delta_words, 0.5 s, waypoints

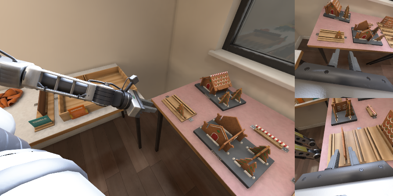R 583 463 -82, -42 59 69, 84 -2 54, 28. L 18 382 360, 76 57 30, 36 0 -93, 28. Base. Camera 564, 0 68 74, 100 0 0

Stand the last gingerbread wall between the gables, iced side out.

R right 11 down 18 near 23 tipnear 4 cw 3 tipright 2 L right 0 tipaway 0 B500500500
